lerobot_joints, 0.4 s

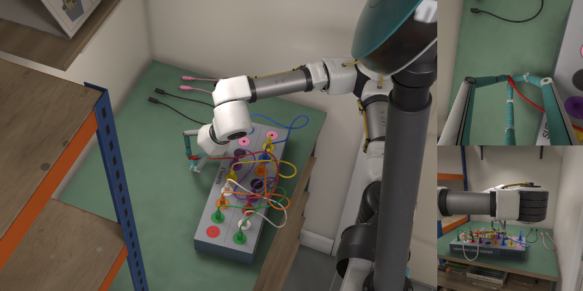R joints 96 76 -88 114 -114 74 57, 582 -370 41, 45 -13 -88, -85 24 -47, 9, tips 0 -13 198, 10 6 198, -8 5 197. Torso joints 244. Base. Camera 89 587 1486, 24 -56 -79, -92 -39 -1
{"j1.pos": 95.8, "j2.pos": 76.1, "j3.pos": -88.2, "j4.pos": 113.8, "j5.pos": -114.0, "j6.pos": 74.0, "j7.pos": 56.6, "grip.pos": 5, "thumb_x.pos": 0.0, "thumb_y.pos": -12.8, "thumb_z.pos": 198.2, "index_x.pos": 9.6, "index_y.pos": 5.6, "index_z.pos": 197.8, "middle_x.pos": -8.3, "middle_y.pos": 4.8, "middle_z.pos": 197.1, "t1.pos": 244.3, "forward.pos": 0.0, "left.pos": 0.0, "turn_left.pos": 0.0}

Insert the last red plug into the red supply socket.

{"j1.pos": 106.8, "j2.pos": 72.7, "j3.pos": -86.2, "j4.pos": 107.0, "j5.pos": -100.3, "j6.pos": 87.3, "j7.pos": 49.5, "grip.pos": 0, "thumb_x.pos": 0.0, "thumb_y.pos": 0.4, "thumb_z.pos": 193.1, "index_x.pos": -9.9, "index_y.pos": -6.1, "index_z.pos": 189.2, "middle_x.pos": 10.3, "middle_y.pos": -4.2, "middle_z.pos": 189.4, "t1.pos": 242.5, "forward.pos": 0.0, "left.pos": 0.0, "turn_left.pos": 0.0}
